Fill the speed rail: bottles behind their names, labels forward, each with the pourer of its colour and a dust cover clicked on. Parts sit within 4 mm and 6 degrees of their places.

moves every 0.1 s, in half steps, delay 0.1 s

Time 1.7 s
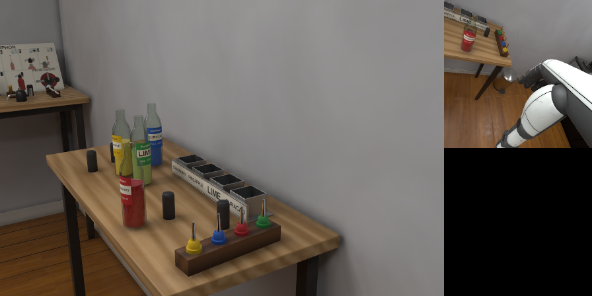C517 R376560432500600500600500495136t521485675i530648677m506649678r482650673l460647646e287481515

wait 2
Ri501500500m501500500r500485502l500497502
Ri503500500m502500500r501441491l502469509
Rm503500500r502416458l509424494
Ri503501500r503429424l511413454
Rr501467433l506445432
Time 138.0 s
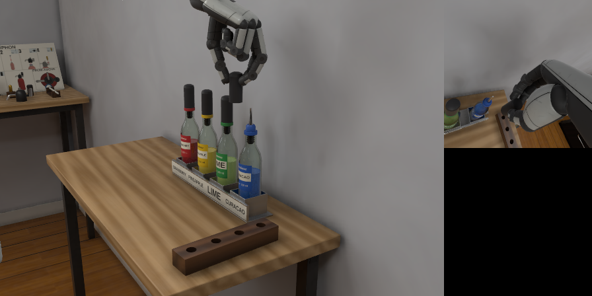C517 R511537513500600500598500482019t522547676i534588678m509588678r486561579l469559572e379488485

R536506546501494499500
R522518528
R510524513
R503516503t503533488i497483494m498483493
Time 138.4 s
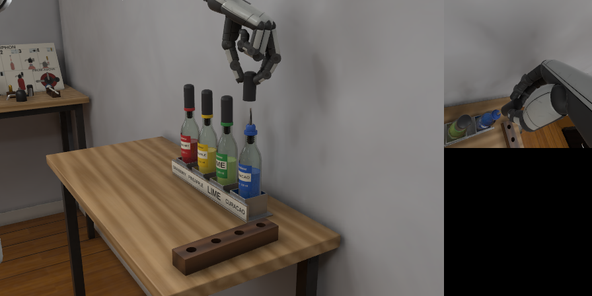C517 R517540520500600500599500485019t522547676i533588678m509588678r486561579l469559572e386492488

R500504500501498499500t502526491i498486495m499486494l500500499
Rt502525492i498487496m499487495
hold
R497500500l501500500
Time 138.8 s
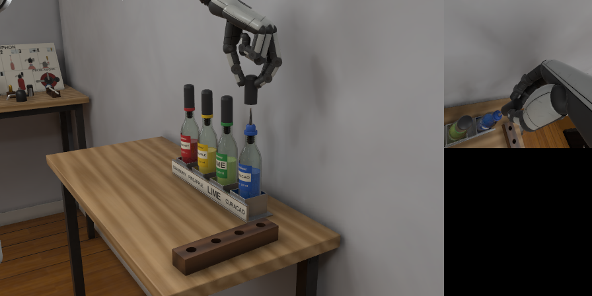C517 R517541520500600501599500486020t522547677i534588678m508587678r486561579l468559572e386492488

R497508497501502499500
R497516494
R500522494501500499500
R500528497
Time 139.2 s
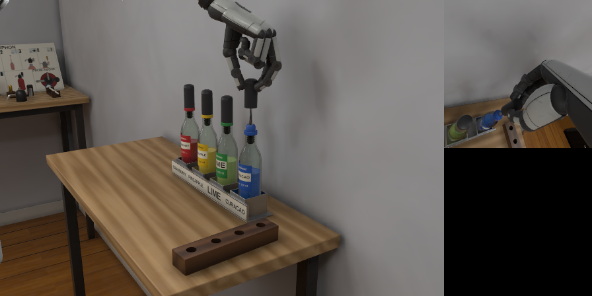C517 R517544519501600502599499485020t522547677i534588678m508587678r486561579l469560572e385492488

R499532499
R496532499
R496528499
R499526499
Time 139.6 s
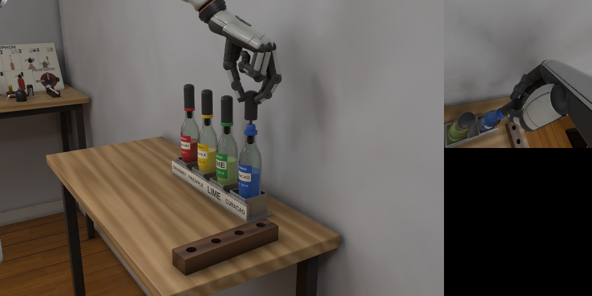C517 R517552519501600502599499485020t522547677i534588678m508587678r486561579l469560572e384491488

R499522499
R497520500
R497516500t501525491
R497514500
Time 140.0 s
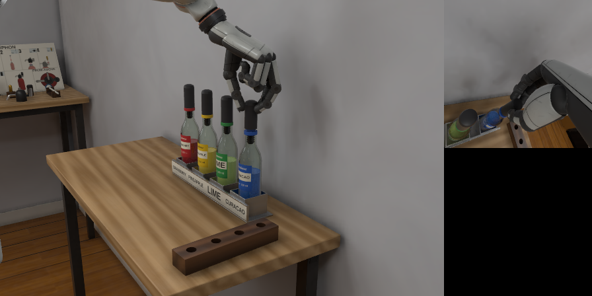C517 R517556519501600502599499485020t522547677i534588678m508587678r486561579l469560572e384491488

R499516499
R497518497t501527490i498486495m500486494
R497526497t502530489i498484494m500485493
R499532499t502534487i497482494m500483493
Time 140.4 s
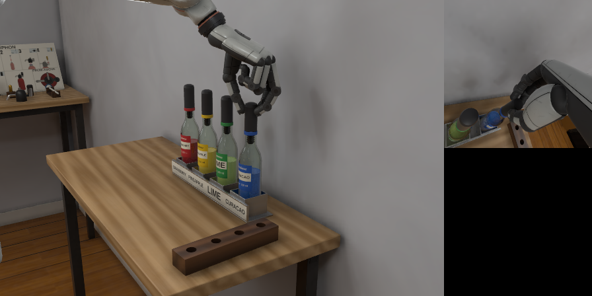C517 R517558519502600502599498485019t522547676i534587677m509587677r486561579l469560572e384491488

R499532499t504537485i497483494
Rm499483493
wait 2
R499520499499500501500
R499508499500500500500
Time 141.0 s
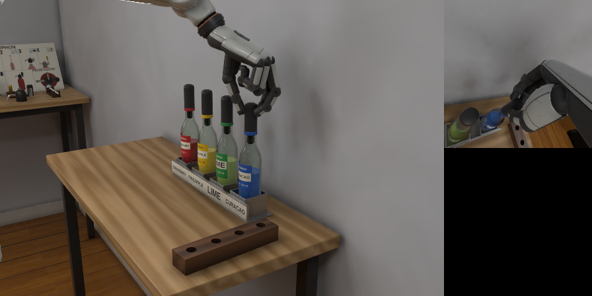C517 R517558519503600502599498486019t522547676i534588677m509587677r486561579l469560572e383491488

R499502499
R499496499
R499494499
Rt503534487i497484495m499484493
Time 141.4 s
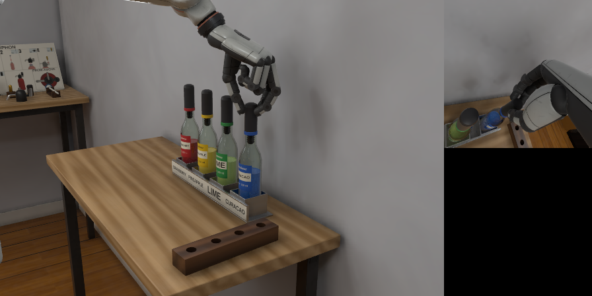C517 R517557519502600502599498486019t522547676i534588677m509587677r486561579l469560572e383491487

Rt502527491i498488497m499487495
Rt502526491i498488496
hold
Rt501520494i498491497m500490496
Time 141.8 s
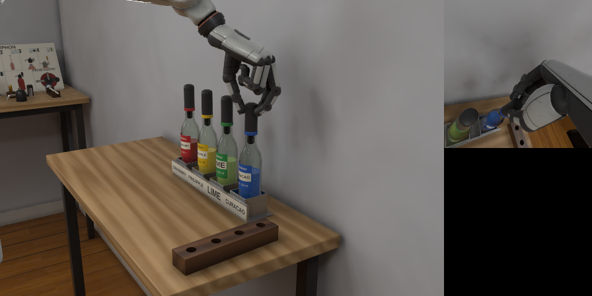C517 R517557519502600502599498486019t522547676i534588678m508587678r486561579l469560572e383491487

R497498500t500507498i499497499m500497499
Rt500499500i500501500m500501500
Ri500502500
Rt500499500i500502500m500502500
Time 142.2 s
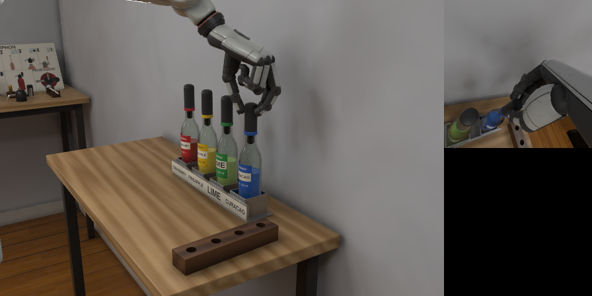C517 R517557520502600502599498486023t522545677i534590678m508589678r486561579l469560572e383491487

Rt500498500i500502500m500502500
Rt500494500i500505500m500506500r500499502l500499502
Rt500488500i500510500m500511500l501496504
R499496499t500489500r500497509l500499506
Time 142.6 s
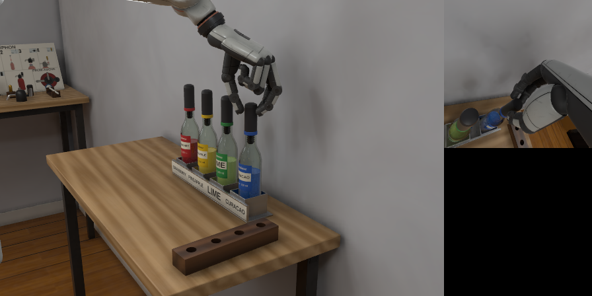C517 R517557520502600502599498486035t522539677i534596678m508595678r486560581l469558574e383491487

R499476499m501506500r500498506l502497505
R494456497r500496506l501499507
R469448491r500498505l501499506
R442454484
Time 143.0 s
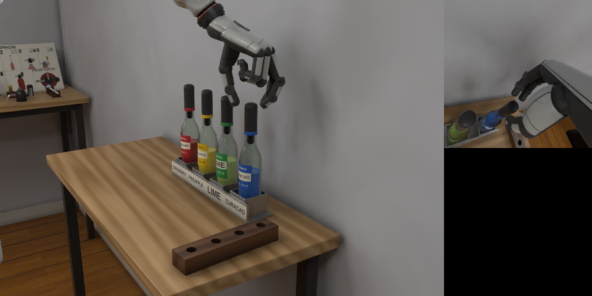C517 R517551519503600502599498485048t522532677i534601678m509601678r486556588l470555580e383490487

R420462478499500501500r500500503l501500503
R408472475497500503500r500501502
R408478475r500501502
R415480477499500504500r500501502
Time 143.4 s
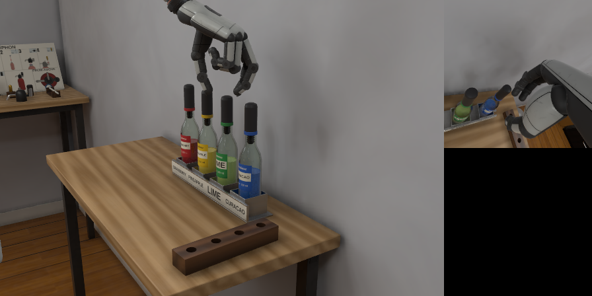C517 R499544514503600501599498485048t522532677i534601678m509601678r486556592l470555584e368484483

R428484481497500506500
R441486485
R452488488
R465492490
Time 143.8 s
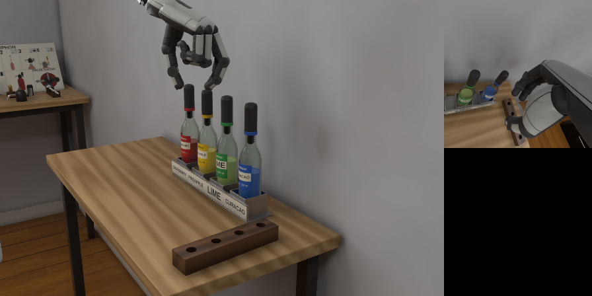C517 R483540510502600500599499485048t522532677i534601678m509601678r486557594l470555585e350481478

R480496494
hold
hold
hold
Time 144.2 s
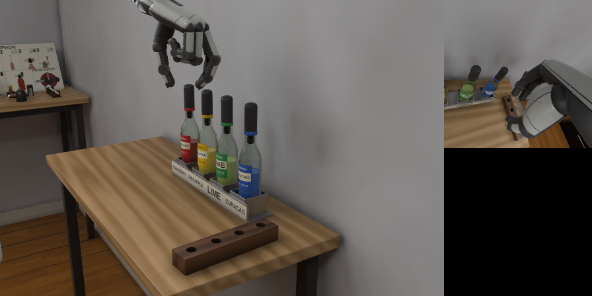C517 R481540509501600500599499485048t522532677i534601678m509601678r486557594l470555585e349481477

hold
hold
hold
hold
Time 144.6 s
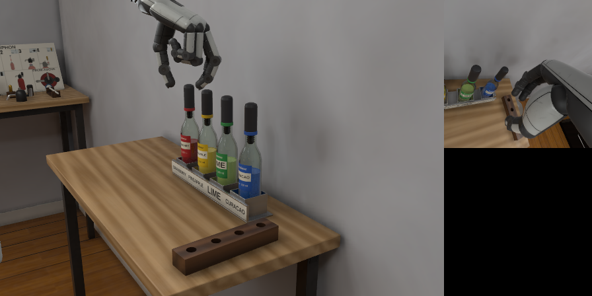C517 R481540509500600500599500485048t522532677i534601678m509601678r486557594l470555585e349481477

hold
hold
hold
hold
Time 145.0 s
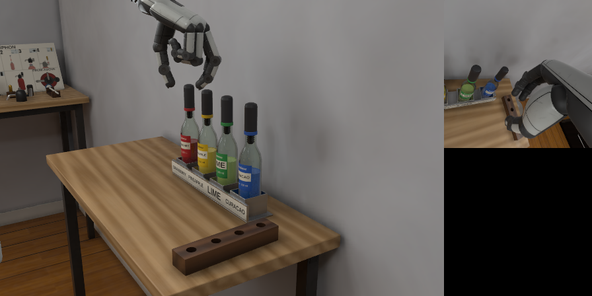C517 R481540509500600500599500485048t522532677i534601678m509601678r486557594l470555585e349481477

done
